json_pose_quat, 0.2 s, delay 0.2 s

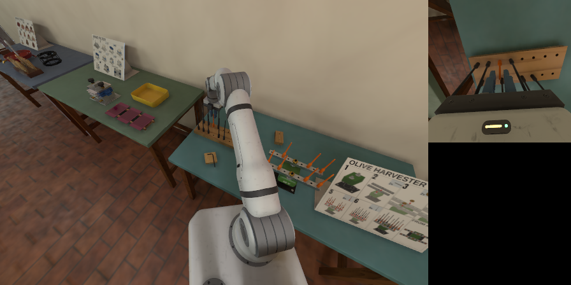R 751 56 128, 0 0 -100, -60 -80 0, 18. Base. Camera -1 141 808, 61 -7 -79, -12 -99 0
{"arm": {"position": [0.751, 0.056, 0.128], "rotation": [0.002, 0.949, -0.314, 0.003], "gripper": 0.018}, "base": [0.000, 0.000, 0.000]}

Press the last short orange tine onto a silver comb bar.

{"arm": {"position": [0.750, 0.056, 0.129], "rotation": [0.001, 0.949, -0.314, 0.004], "gripper": 0.000}}
